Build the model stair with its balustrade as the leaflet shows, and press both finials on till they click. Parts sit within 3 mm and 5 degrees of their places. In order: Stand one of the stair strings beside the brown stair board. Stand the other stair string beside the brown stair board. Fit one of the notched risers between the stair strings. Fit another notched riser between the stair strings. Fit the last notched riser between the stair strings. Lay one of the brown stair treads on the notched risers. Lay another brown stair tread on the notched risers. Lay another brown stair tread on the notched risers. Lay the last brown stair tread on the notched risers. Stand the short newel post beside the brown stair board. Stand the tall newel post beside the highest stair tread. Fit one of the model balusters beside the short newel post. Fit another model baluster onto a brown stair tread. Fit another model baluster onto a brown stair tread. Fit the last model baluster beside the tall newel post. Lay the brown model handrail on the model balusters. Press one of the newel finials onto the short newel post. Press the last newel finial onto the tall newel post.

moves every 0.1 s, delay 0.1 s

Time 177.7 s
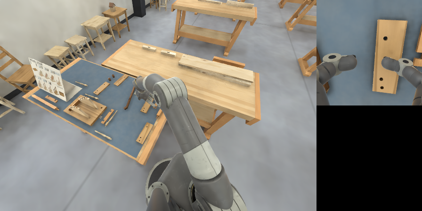C557 R468703400496597525592513463040t500468657i530622659m500531660r470624658e511580313

R500514501e501510505
R501514501
R502510505
R504506510
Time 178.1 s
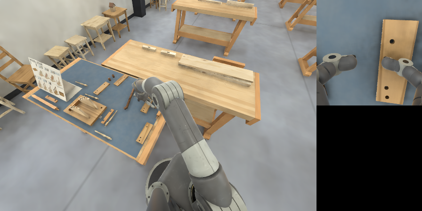C557 R467710401496597526592513463040t500468657i530622659m500531660r470624658e511584315

R508504515r500498501
R509503519r500498501
R510502522r500498502
R511502523501499501500r500497503
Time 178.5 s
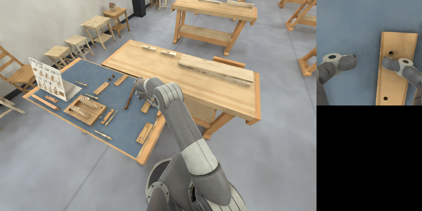C557 R470710408497597525592512462040t500468657i530622659m500531660r470624657e512590319

R511503523
R510502521r500499501
R508501515r500498500
R504499509
